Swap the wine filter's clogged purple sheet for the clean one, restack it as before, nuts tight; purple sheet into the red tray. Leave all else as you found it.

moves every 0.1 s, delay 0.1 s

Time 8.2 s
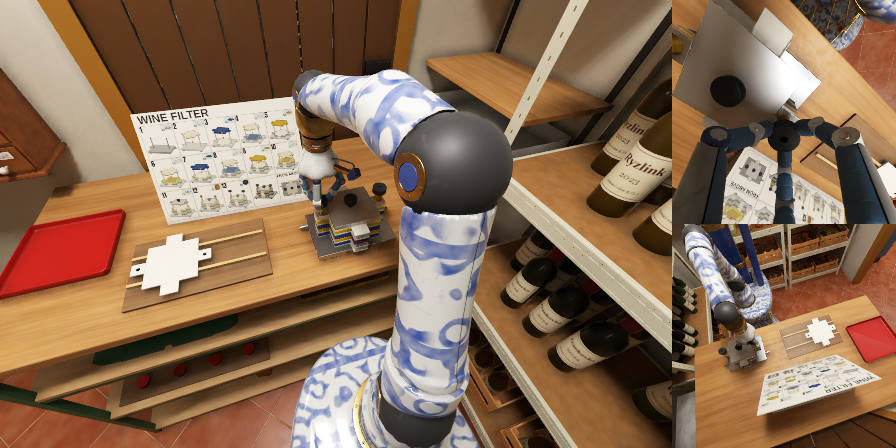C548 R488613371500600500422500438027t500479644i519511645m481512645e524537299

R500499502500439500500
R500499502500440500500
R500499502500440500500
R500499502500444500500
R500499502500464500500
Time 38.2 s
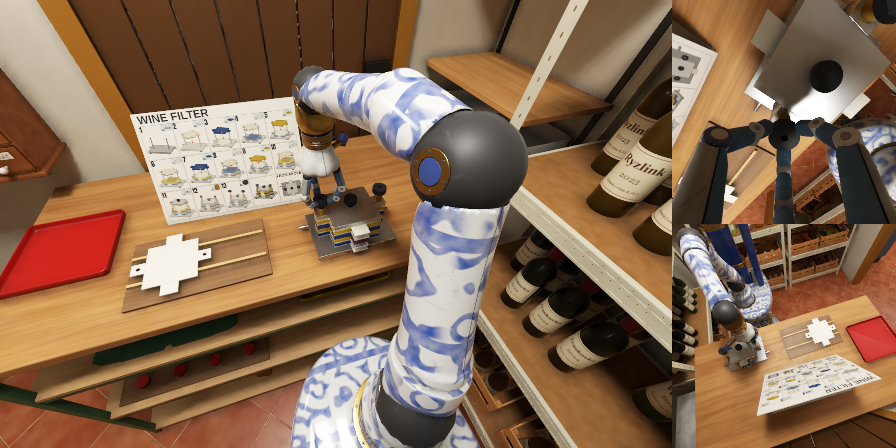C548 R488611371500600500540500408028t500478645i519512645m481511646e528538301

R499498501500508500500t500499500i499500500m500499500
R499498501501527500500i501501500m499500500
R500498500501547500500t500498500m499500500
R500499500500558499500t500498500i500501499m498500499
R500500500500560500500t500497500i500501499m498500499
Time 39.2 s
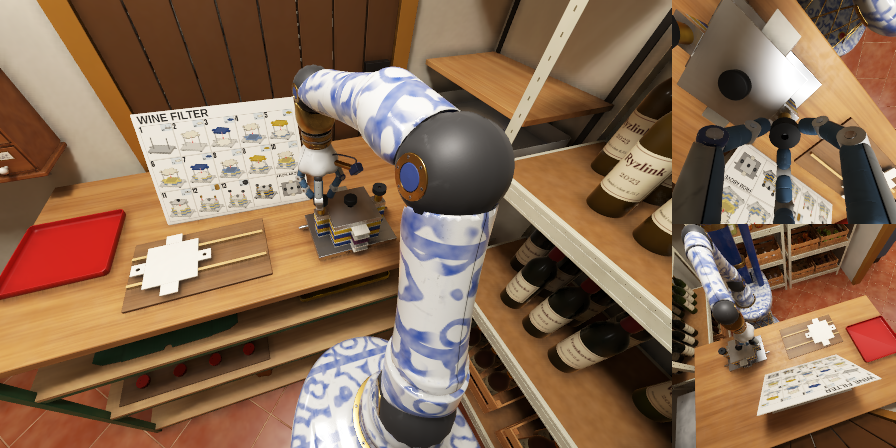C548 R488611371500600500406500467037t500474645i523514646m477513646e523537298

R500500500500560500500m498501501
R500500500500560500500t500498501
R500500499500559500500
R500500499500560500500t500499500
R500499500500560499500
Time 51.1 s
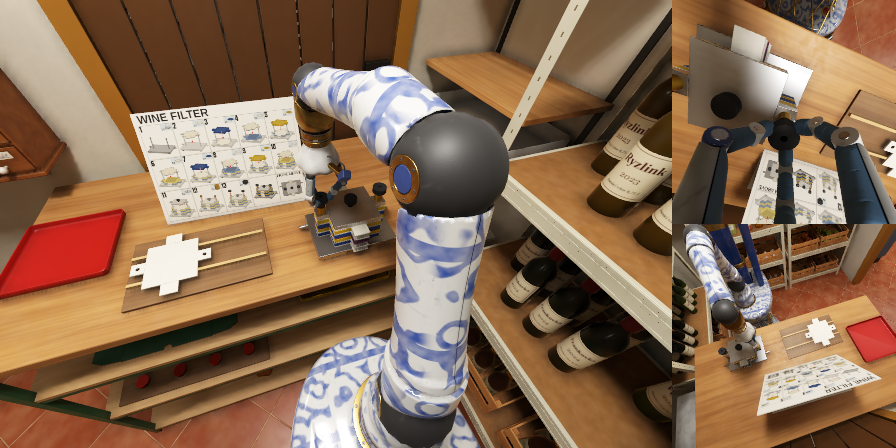C548 R488610371500600500406500465027t500479645i519510645m482513646e523537298

R500500501500440500500
R500500501500440500500
R500499501499439500500e508501505
R500499501500439500500
R500500500500440501500
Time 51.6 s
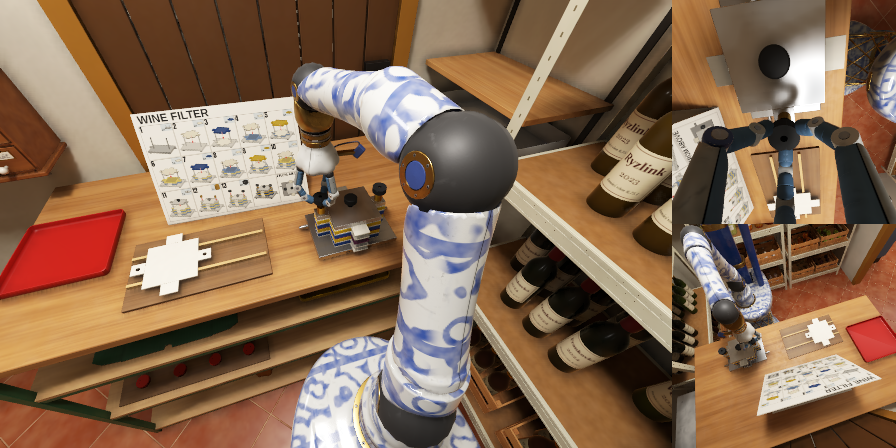C548 R488610371500600500487500401027t500479645i519511646m482513646e526538299

R500500500500444501500
R500500501500464500500
hold
R500499501500498500500
hold
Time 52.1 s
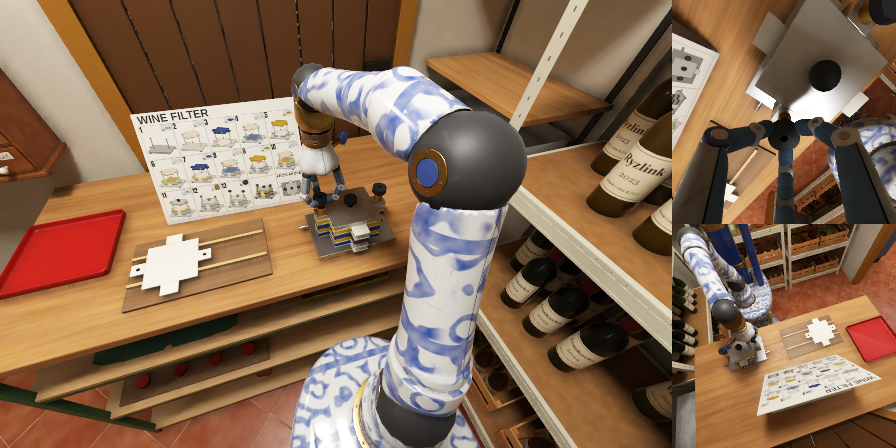C548 R488610371500600500540500408027t500479645i519511646m482513646e527538300

Rt500524487i469481477m532477475
R500498500
R500492500
R499484500500503500500e502500499
R496478494500516500500e499498494
R493478487500530500500t500519490i475484483m526480481e495496487
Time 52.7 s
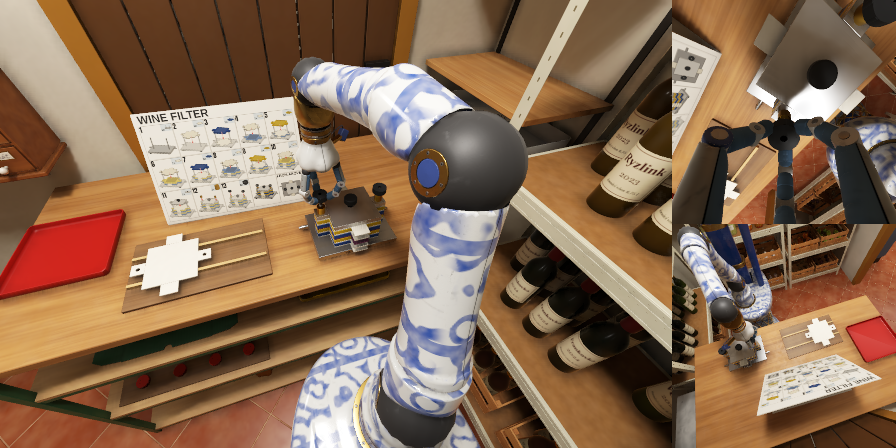C548 R488606370500600500537500407027t500479645i519510645m482512646e527537299

R487484477500541499500t500518491i476485485m524481483
R483491472500547499500t500521489i473484481m528480479
R482496469500549500500t500527485i468482476m533478474
R482499468500550500500t500529483i466480473m535477471
R482504468500550500500m535477470
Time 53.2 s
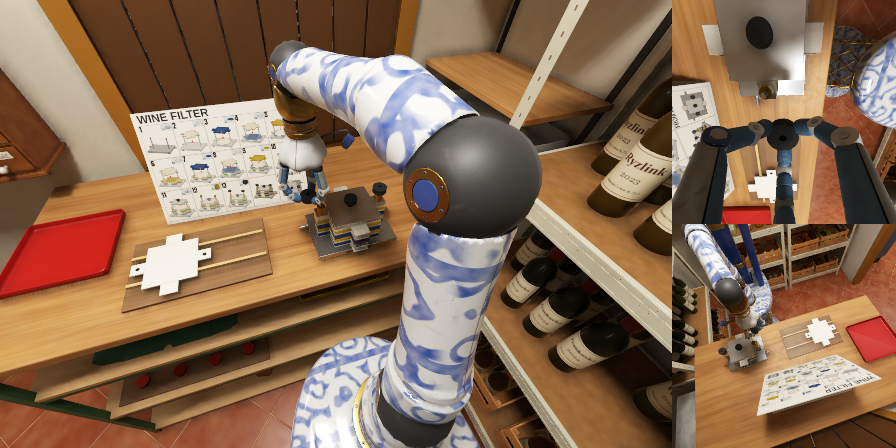C548 R480600357500600501461500408027t500478645i519510645m482511646e523534287

R483509470500551500500t500529483
R486518475500550500500
R490527482500550500500
R493533488500550500500
R495535491500550500500
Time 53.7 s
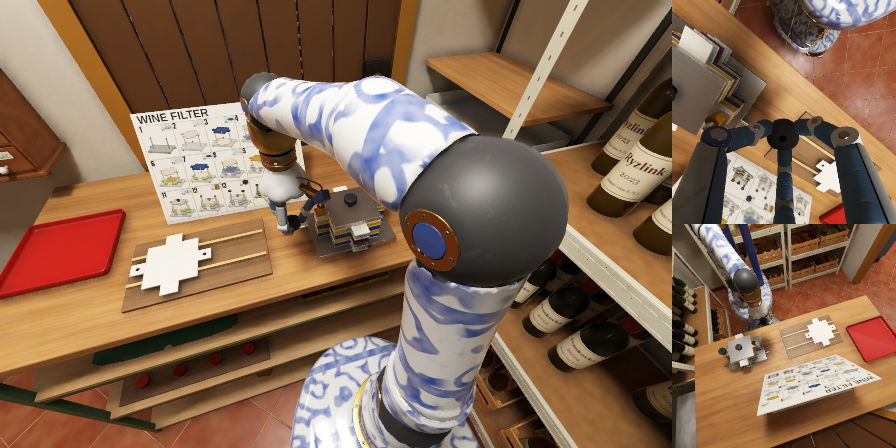C548 R473609345501600501404501473027t500478645i519509645m482511646e521533280

R496535493500550501500
R498536495500550501500
R499536496500550500500
R499536498500550500500
R499536499501550500500
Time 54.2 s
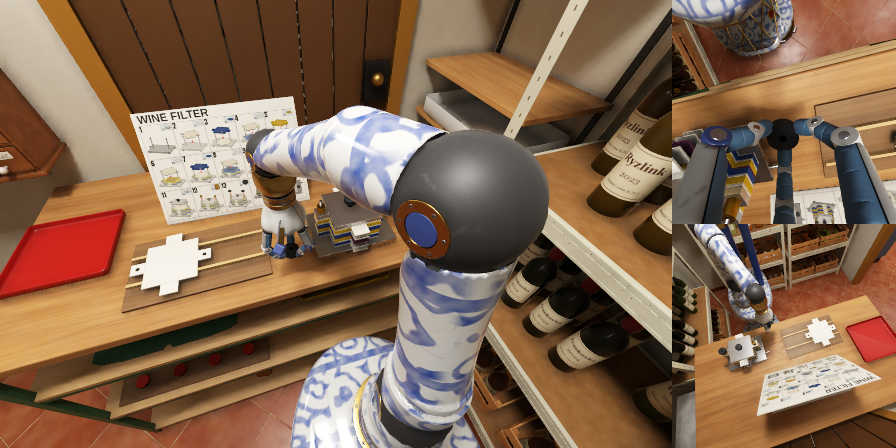C548 R471628342500600500419500559027t500478645i519509645m482511645e520534286

R500534500501546500500
R500527499500530500500
R500519500t500523488i473483482m528481480
R500510500t500508497i490494495m510493495
Rt500499500i500501500m500500501
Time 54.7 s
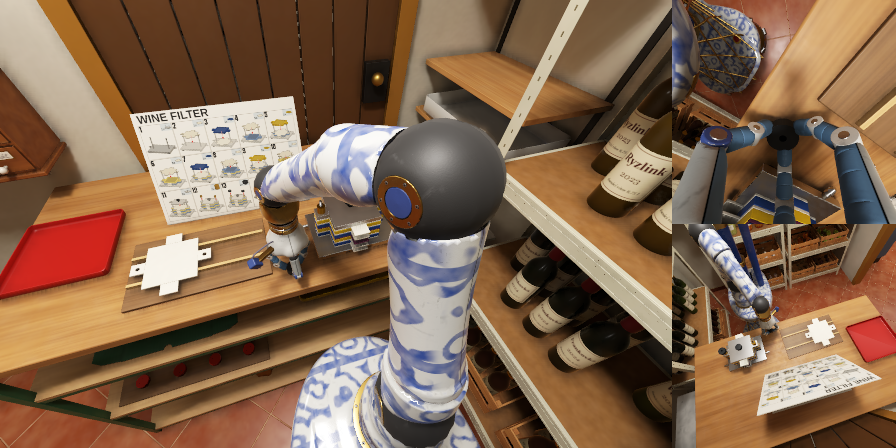C548 R471642342500600500460500592027t500477645i519509645m482511646e518535292

Rt500499500i501501500m499501500
R500500500t500499500i501501500m499501500
Rt500498500i501501500m499501499
Rt500497500i502501500m498501500
R500498500500501500500m498501499
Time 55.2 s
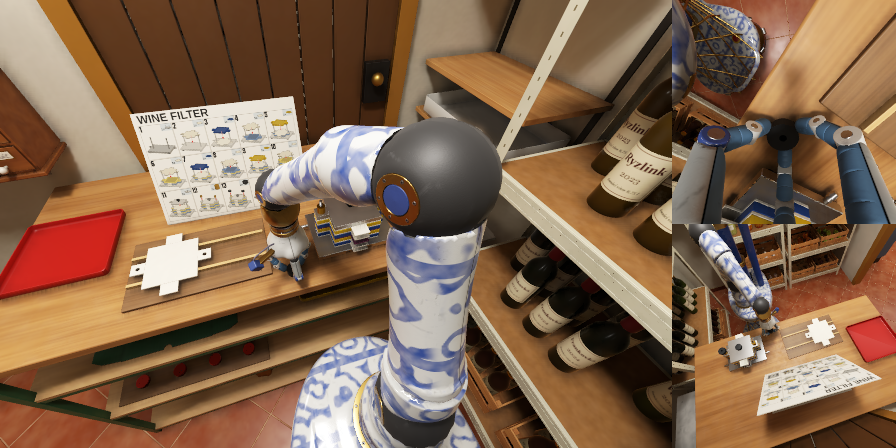C548 R471643341500600500460500592034t500474646i521511646m479513646e518535292

R500489500500502500500i503502500m497501500
R500476500500505500500t500499500i503502500m496501500
R501463500500520500500t500495501i506504501m493503501
R501453501501537500500t500494501i505504501
R502448502500548500500
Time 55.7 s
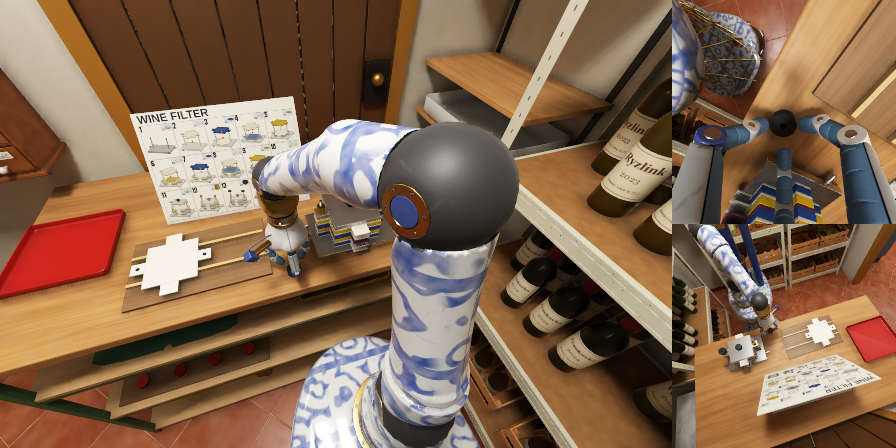C548 R472631342500600500479500598044t500470646i526514646m474515646e519533284

R505447504500551500500i502502500
R510448508500552500500
R514451511500552500500
R524462518499552499500m499500500
R534476526499551499500
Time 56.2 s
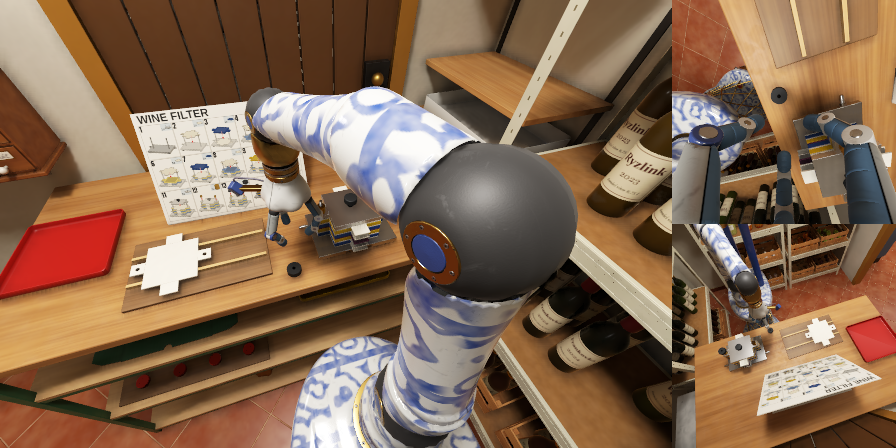C548 R476605345499600501564500577051t500466647i529517646m471517647e521532278

R540489531500551499500
R542496533500552499500
R543500533500552499500
R543500533501551499500
R543500532501550499500
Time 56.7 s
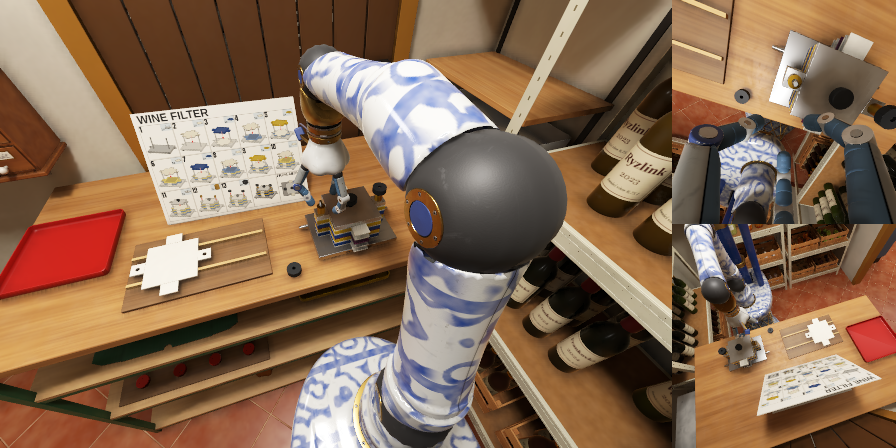C548 R497601361500600499600500495051t500466647i529517646m471517647e523533286

R543500533501551500500e509505523
R543500533501551500500
R542500532501550499500
R535500528500543499500
R528500522500534499500
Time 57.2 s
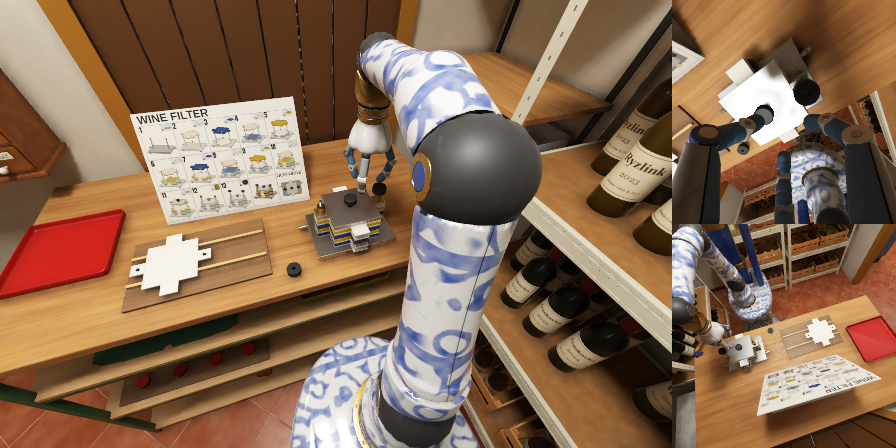C548 R519601379500600500557500418052t500466647i529517646m471517647e527537299

R516500513501520499500
hold
R500500500
hold
R500501500500500500500
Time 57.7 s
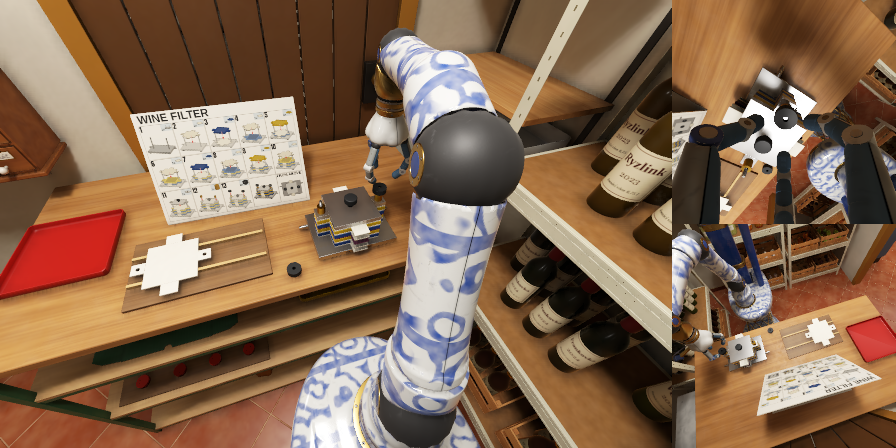C548 R525601383500600500536500407052t500466647i529517646m471517647e528538302

R500507500
R501515499
R501521499500499500500
R501523499t500502500i498499500m502499500
R500520500t500508500i494496500m507496500
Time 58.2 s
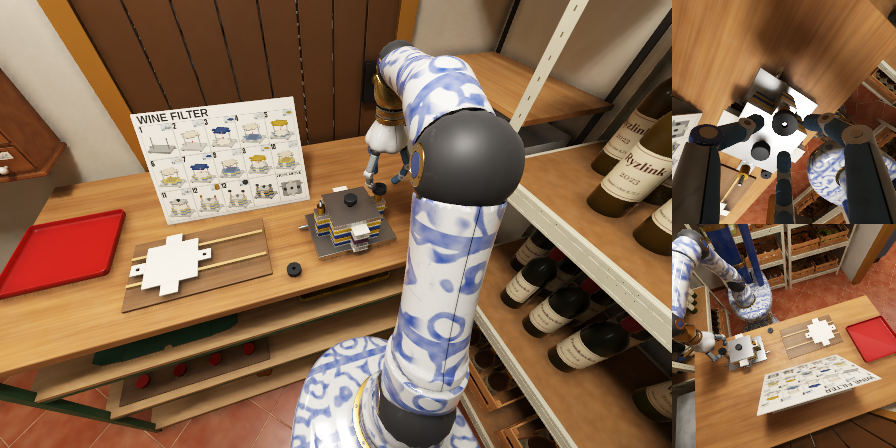C548 R525606383500600500536500407052t500466647i529517646m471517647e528539302

R500514500t500512500i490494500m510494500
R500507500t500503499i497498499m504498499
Rt500513495i483491493m516491493
Rt500504500i497499500m503498500
Rt500500501i503502501m498501501
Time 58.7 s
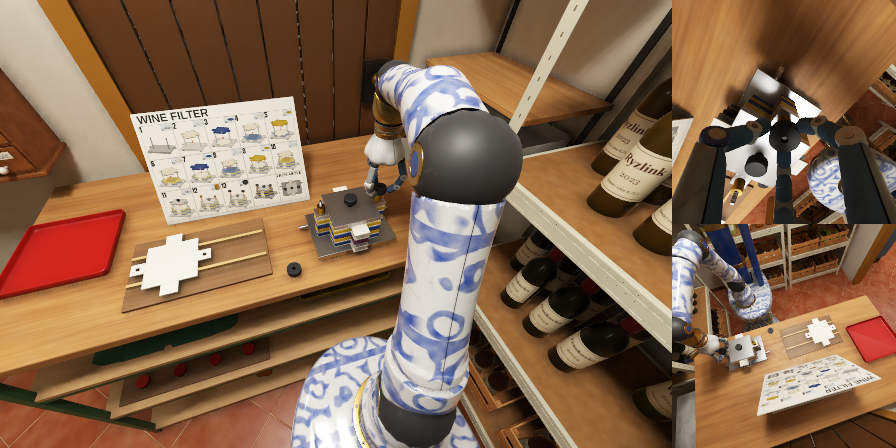C548 R525613383500600500536500407030t500477645i520511645m479512645e528539302

Rt500509496i487493494m514492493
Rt500521488i472484482m529483481
R500500500500489500500t500520489i474485483m528484482
R500499500500466500500i475486484m527485483
R500499500500448501500
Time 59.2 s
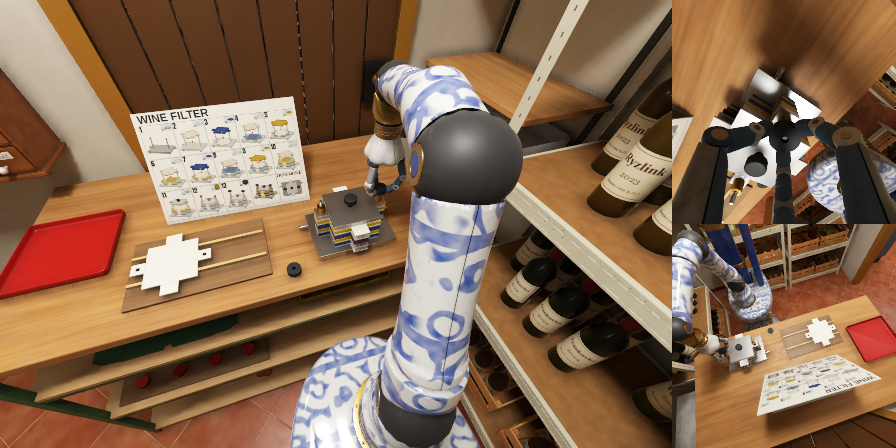C548 R525613383500600500546500411028t500479645i518512645m480510645e528539302

R500499500500441501500t500520489i474483483m530487481
R500499499500440500500t500523488i471481480m533485478e508500500
R500499499500440500500t500526485i469479476m536483474
R500499500500439501500t500527484i467479474m538483472
R500499500500439501500i467479474
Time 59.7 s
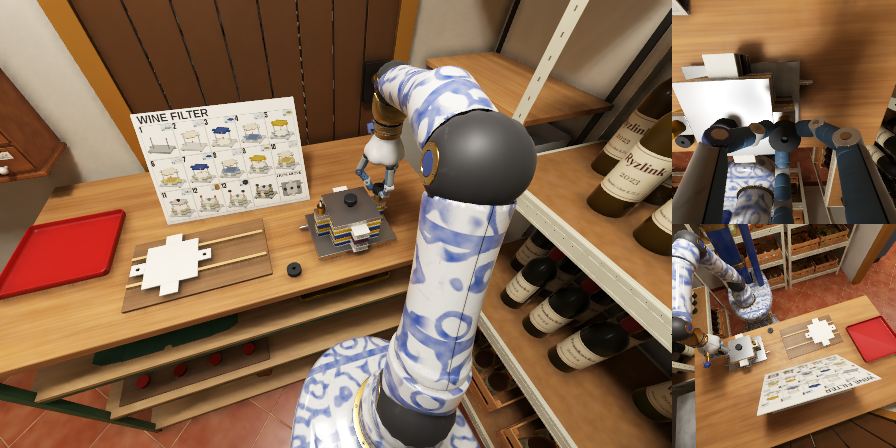C548 R525613383500600500600500497027t500479645i518511645m480509645e532539302

R501499500500440500500
R501499500500440500500
R501499500500440500500
R501499500500440501500e509502502
R501499501499439501500
